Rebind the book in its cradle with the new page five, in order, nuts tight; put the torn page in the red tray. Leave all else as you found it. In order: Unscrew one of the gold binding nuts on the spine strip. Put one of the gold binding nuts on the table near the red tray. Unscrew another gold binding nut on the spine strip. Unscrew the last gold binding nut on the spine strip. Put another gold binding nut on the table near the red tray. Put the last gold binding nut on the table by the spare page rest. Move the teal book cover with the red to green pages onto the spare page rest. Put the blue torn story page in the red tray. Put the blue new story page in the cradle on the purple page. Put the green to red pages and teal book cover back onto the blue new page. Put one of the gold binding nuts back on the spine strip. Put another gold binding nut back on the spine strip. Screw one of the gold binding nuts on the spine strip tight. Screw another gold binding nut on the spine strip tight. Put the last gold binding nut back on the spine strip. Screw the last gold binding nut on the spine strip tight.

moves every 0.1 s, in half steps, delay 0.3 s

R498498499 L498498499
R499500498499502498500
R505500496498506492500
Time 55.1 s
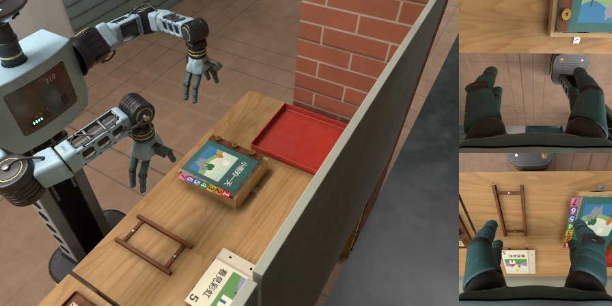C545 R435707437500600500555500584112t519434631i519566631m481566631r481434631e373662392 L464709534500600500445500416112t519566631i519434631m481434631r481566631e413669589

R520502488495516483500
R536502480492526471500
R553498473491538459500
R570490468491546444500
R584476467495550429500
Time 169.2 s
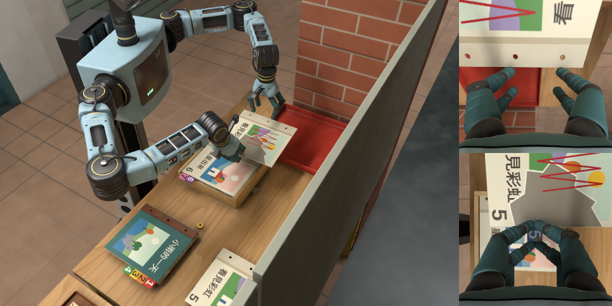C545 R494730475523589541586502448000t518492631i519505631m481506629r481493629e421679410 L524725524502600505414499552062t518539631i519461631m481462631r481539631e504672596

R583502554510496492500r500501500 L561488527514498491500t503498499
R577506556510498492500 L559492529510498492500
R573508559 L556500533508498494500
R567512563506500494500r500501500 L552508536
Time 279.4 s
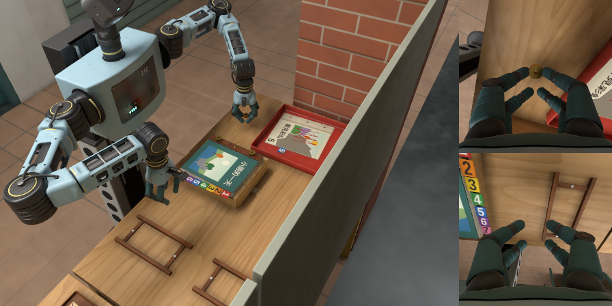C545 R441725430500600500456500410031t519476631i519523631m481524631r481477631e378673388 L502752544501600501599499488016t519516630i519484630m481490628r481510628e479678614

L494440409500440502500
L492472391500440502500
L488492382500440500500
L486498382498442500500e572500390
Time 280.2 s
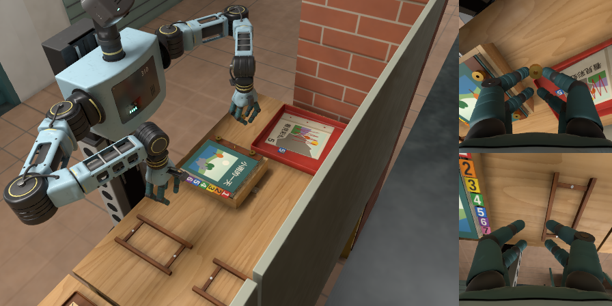C545 R442725430500600500456500410031t519476631i519523631m481524631r481477631e378673388 L502732517500600502585499553016t519516630i519484630m481490628r481510628e497677593

L493500438498468500500
L493500450498474500500
L494500464498482500500
L495500477498486498500
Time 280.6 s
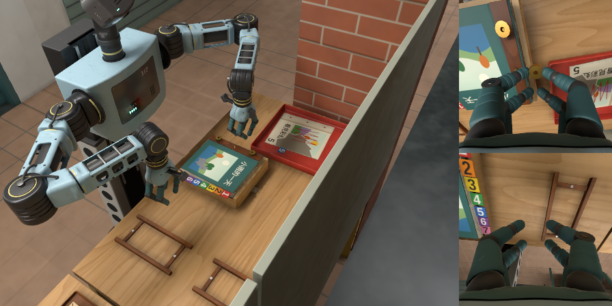C545 R441725430500600500456500410031t519476631i519523631m481524631r481477631e378673388 L500733500500600501565499576016t519516630i519484630m481490628r481510628e504677575

L497500486
hold
hold
L498498502
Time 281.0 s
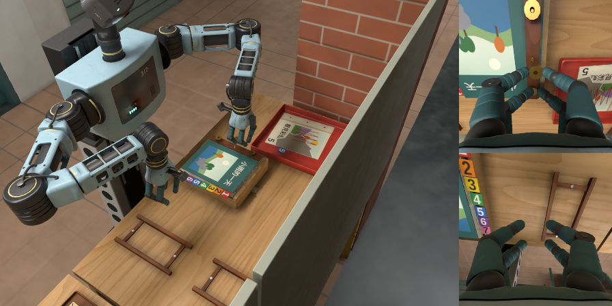C545 R441725430500600500456500410031t519476631i519523631m481524631r481477631e378673388 L499733492500600501554499584016t519516630i519484630m481490628r481510628e506677567

hold
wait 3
L490514510500482500500
L483528516500466500500
L483528516500468500500
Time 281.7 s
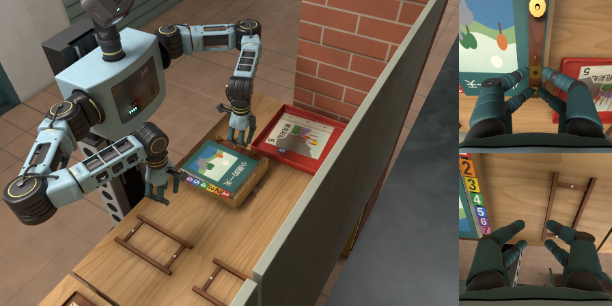C545 R441725430500600500456500410031t519476631i519523631m481524631r481477631e378673388 L499733491500600500553500585016t519516630i519484630m481490628r481510628e506677567

L490518510
L497512505
L498510500
L498508500
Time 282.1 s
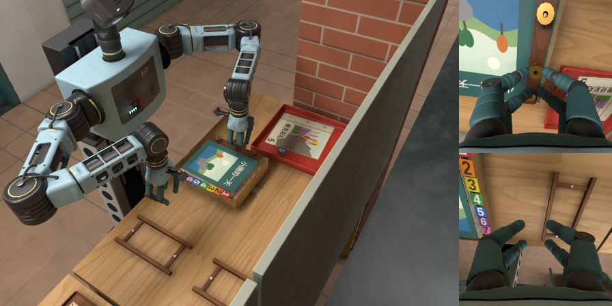C545 R441725430500600500456500410031t519476631i519523631m481524631r481477631e378673388 L497736493500600500540500592016t519516630i519484630m481490628r481510628e506679568

L498504500
L498502502
hold
hold
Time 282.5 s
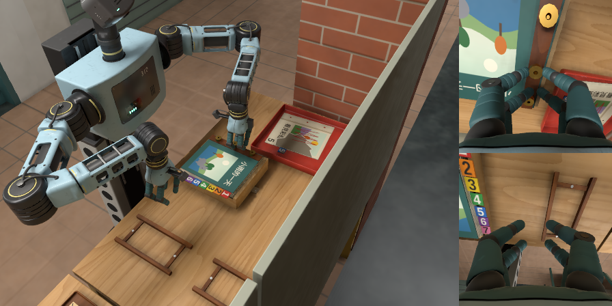C545 R441725430500600500456500410031t519476631i519523631m481524631r481477631e378673388 L496739493500600500538500593016t519516630i519484630m481490628r481510628e506680569

hold
hold
hold
hold
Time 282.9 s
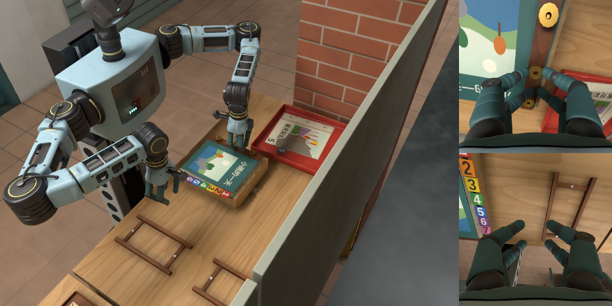C545 R441725430500600500456500410031t519476631i519523631m481524631r481477631e378673388 L496739493500600500538500593016t518516630i519484630m481490628r481510628e506680569

hold
L497496503
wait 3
L498500502
L498502500500508500500
L493502495500550500500
L488500490500596500500i500508497r500499500
L483500487500628500500
L481500488500638500500e503494485
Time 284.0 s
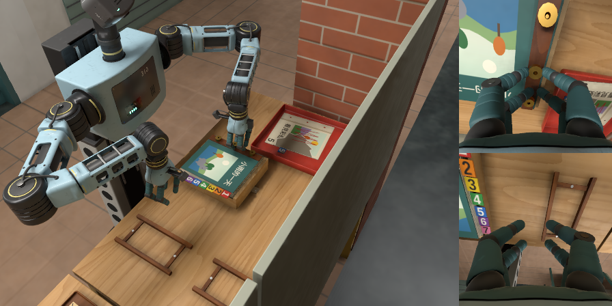C545 R441725430500600500456500410031t519476631i519523631m481524631r481477631e378673388 L496739493500600500542500591016t518516630i519484630m481490628r481510628e506680569

L478500493500642500500e502488483
L477500499500642500500
L476500503500640500500
L477498507500640500500
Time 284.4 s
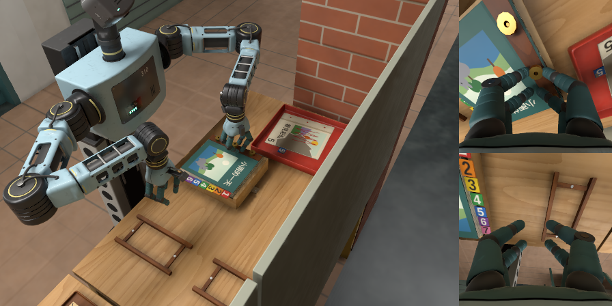C545 R441725430500600500456500410031t519476631i519523631m481524631r481477631e378673388 L494739491500600501594500535016t519517630i519484630m481490628r481509628e506680566

L478500513498640500500
L481500516498642500500
L486500519500642500500
L489500523500642500500e498492517
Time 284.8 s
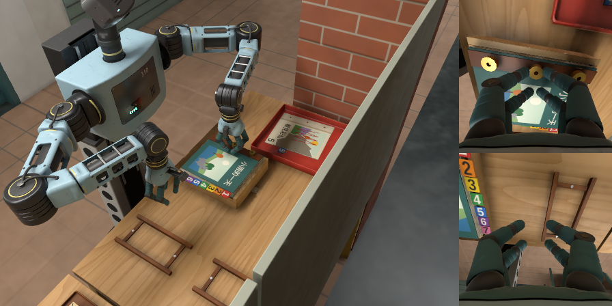C545 R441725430500600500456500410031t519476631i519523631m481524631r481477631e378673388 L490739491501600501586500449016t519517631i519484630m481490628r481509628e506679565

L495500524500640500500e497492523
L499500525500640500500e497488523
L503500524500642500500
L509500521500642500500
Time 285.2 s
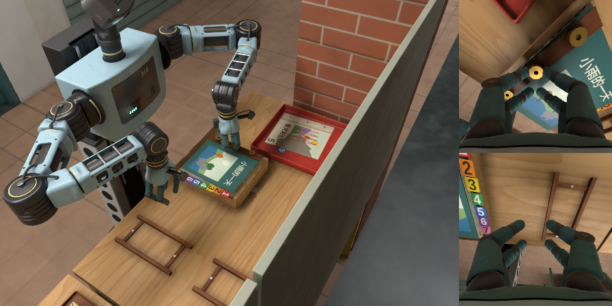C545 R441725430500600500456500410031t519476631i519523631m481524631r481477631e378673388 L488739495500600500513500401016t519517631i519484630m481490628r481509628e506679568

L512498518500642500500
L516498515500640500500
L519500510500640500500
L520500506500642500500e499494506
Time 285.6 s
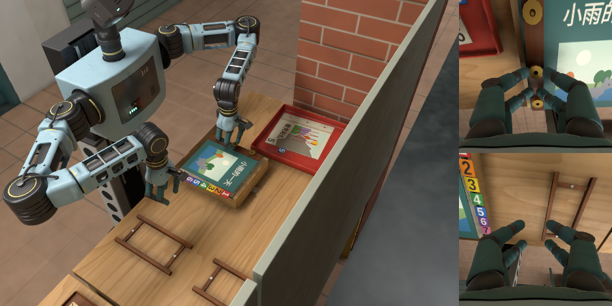C545 R441725430500600500456500410031t519476631i519523631m481524631r481477631e378673388 L489740498500600500431500427016t519517630i519484630m481490628r481509628e505677572

L521500502500642500500e500492502
L520498496500642500500e501494496
L517500492500642500500e504496489
L515500486498642500500
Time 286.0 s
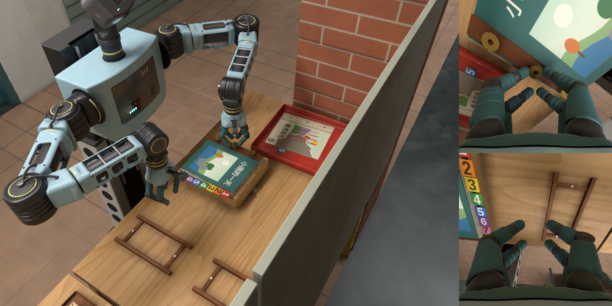C545 R441725430500600500456500410031t519476631i519523631m481524631r481477631e378673388 L493740500500600500400500508016t519516630i519484630m481490628r481509628e504677575

L511500483498642500500
L506498482500632498500
L504498489500592498500
hold
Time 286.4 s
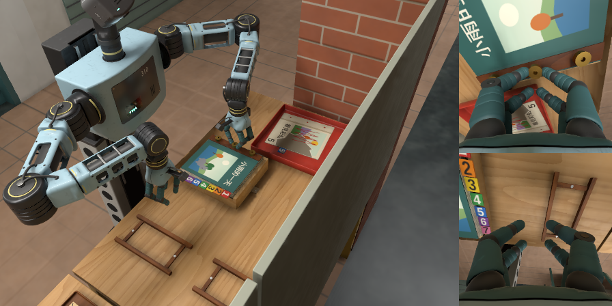C545 R441725430500600500456500410031t519476631i519523631m481524631r481477631e378673388 L496740498499600500444499583016t519516630i519483630m481490628r481509628e505676573

hold
L498500502500502500500
hold
hold
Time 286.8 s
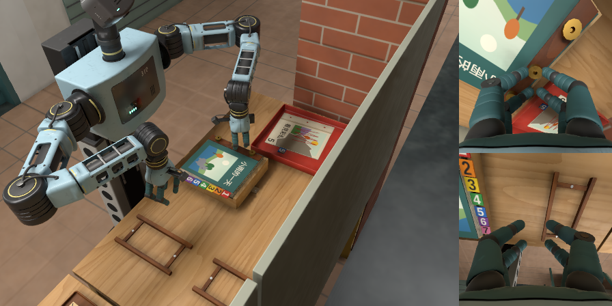C545 R441725430500600500456500410031t519476631i519523631m481524631r481477631e378673388 L497739495500600500492500600016t519516630i519483630m481490628r481509628e505676571

L498496502t500498499i500506498
L498494502500496500500t500499500i500502500
L499494504500486500500t500501500i500499500m500499500r500501500
L498494509500470500500t500503500i500497500m500497500r500503500
L495494513500432500500t500505500i500495500m500494501r500506501
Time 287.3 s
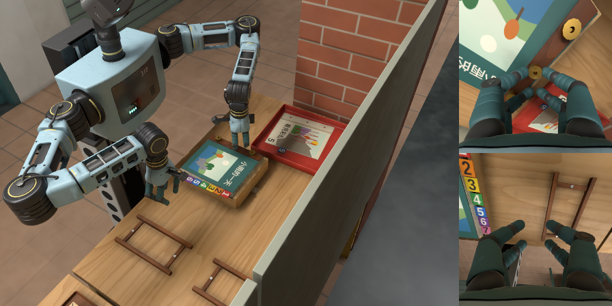C545 R441725430500600500456500410031t519476631i519523631m481524631r481477631e378673388 L497739495499600501492499600017t519516630i519483630m481490628r481509628e505676571

L492496518500396500500t500507500i500492500m500489502r500512502e499498515
L488498519500372500500i500494500m500489502r500512502e498496517
L485500518500364500500i500497500e497498515
L480500513500362500500m500495501r500506501e498500509
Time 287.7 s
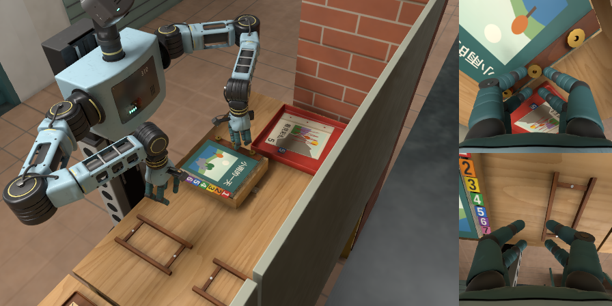C545 R441725430500600500456500410031t519476631i519523631m481524631r481477631e378673388 L496738497499600500464499593025t519520631i519479631m481486629r481513629e505676572

L479500509500362500500
L477498505500362500500t500501500m500498500
L478498501500362500500
L476500495500362500500m500499500
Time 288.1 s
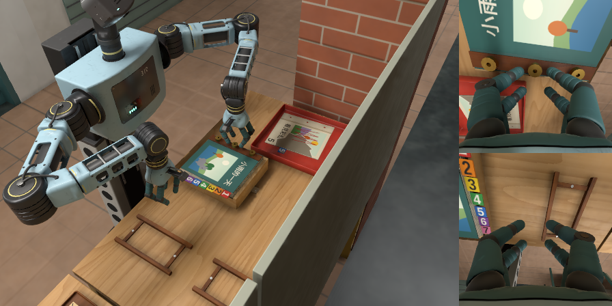C545 R441725430500600500456500410031t519476631i519523631m481524631r481477631e378673388 L493739500500600500403500524033t519524631i519475631m481476631r481524631e504676575

L479500490500362500500e504500483
L483500487500360500500
L484498485500360500500
L488500482500362500500
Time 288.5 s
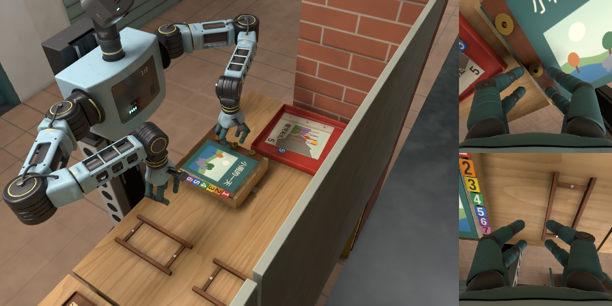C545 R441725430500600500456500410031t519476631i519523631m481524631r481477631e378673388 L490739499500600500413500450034t519525631i519475631m481475631r481525631e505677574

L493500479500362500500
L499500478500362500500e505500474
L504498481500362500500
L508498482500362500500
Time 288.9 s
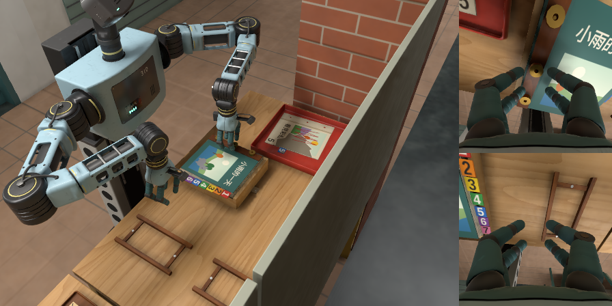C545 R441725430500600500456500410031t519476631i519523631m481524631r481477631e378673388 L488739496501600500483500401034t519525631i519475631m481475631r481525631e505677571

L511498485500362500500
L516500488500362500500
L519500492500362500500
L520500496500362500500t500497500i500505499m500505499r500494499e500502502
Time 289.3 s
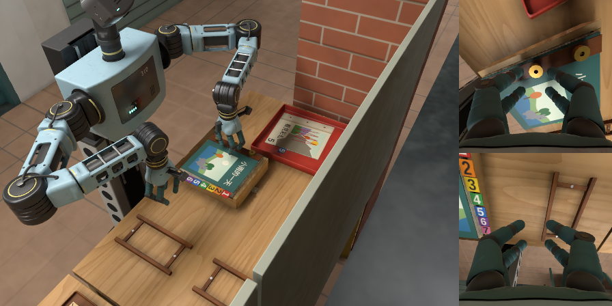C545 R441725430500600500456500410031t519476631i519523631m481524631r481477631e378673388 L489738492500600500565500424034t519525631i519475631m481475631r481525631e506677566

L521500502500362500500t500498500i500502500m500502500r500498500e500496502
L520502506500362500500t500497500i500505499m500506499r500494499
L519502510500362500500t500497501i500503501m500503501r500497501
L516500515500362500500t500493501i500505501m500505501r500495501
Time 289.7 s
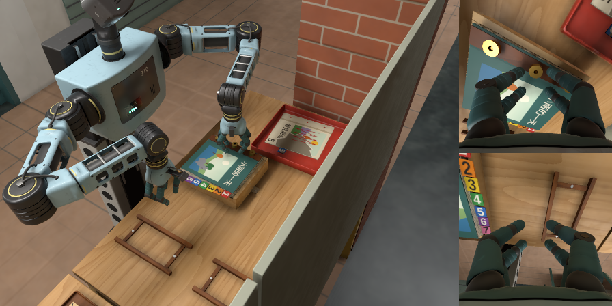C545 R441725430500600500456500410031t519476631i519523631m481524631r481477631e378673388 L492739491500600501600500501031t519524631i519477630m481477630r481523631e506679565

L514502517500370500500t500496499i500505499m500505499r500495499
L507500513500410500500t500496500i500503500m500504500r500496500
L504500507t500495500i500504500m500505500r500495500
Li500499501
